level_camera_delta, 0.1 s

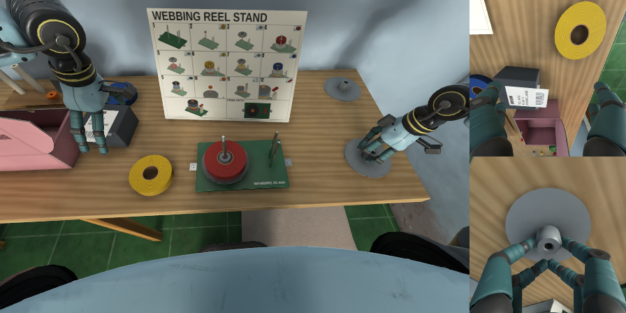R 389 476 296, -17 98 12, -58 0 -82, 30, tips 18 -22 131, 19 24 131, -19 6 126, -19 -6 126. L -309 353 293, -22 98 0, 2 1 -100, 112, tips 19 75 127, 19 -74 126, -19 -75 127, -19 74 127. Base. Camera 1305, 0 87 50, 100 0 0

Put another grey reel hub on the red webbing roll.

R498472498500500500485t500521492i500467486m500489494r500511494 L500500500500500500500t500500500i500499500m500500500r500500500 B500500500
